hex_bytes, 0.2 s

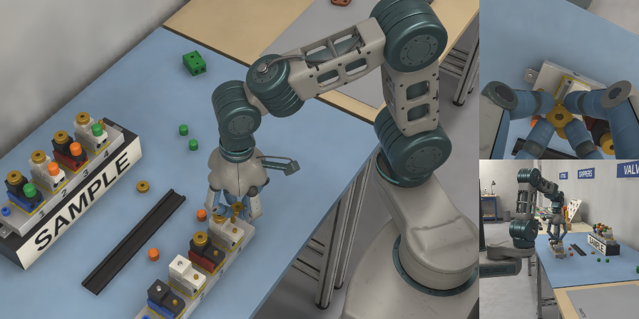R -8 1024 739, 0 100 0, -83 0 -56, 21, tips 0 -20 157, 20 0 156, 0 20 156, -20 0 157. Base. Camera 1149, 0 77 64, 100 0 0

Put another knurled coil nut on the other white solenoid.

8228ED7DF804802356F63800800800800800800800800800800800800800800800
